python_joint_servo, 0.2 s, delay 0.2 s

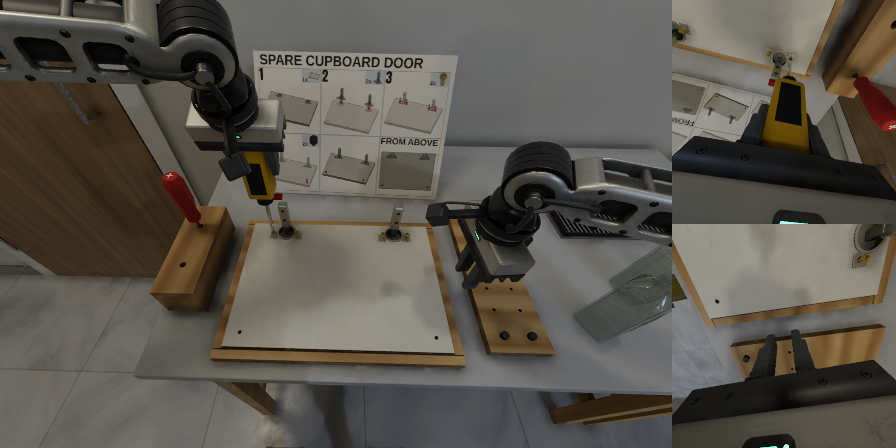R joints 66 59 -81 122 -107 87 -30, 355 -217 910, 1 0 -100, 100 6 1, 22. L joints 109 36 -107 110 -98 73 -107, 477 124 1037, 35 0 -94, 2 100 1, 42. Torso joints 453. Base. Head 0 50. Camera 116 0 1321, 64 0 -76, 0 -100 0
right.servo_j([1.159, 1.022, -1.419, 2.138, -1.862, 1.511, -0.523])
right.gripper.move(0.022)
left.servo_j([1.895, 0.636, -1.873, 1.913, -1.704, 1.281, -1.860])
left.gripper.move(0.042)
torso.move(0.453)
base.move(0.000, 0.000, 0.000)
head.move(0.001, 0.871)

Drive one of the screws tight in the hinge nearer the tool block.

right.servo_j([1.069, 1.310, -1.429, 2.382, -1.903, 1.429, -0.478])
left.servo_j([1.881, 0.638, -1.882, 1.915, -1.718, 1.267, -1.855])
left.gripper.move(0.032)
base.move(0.000, 0.000, 0.001)
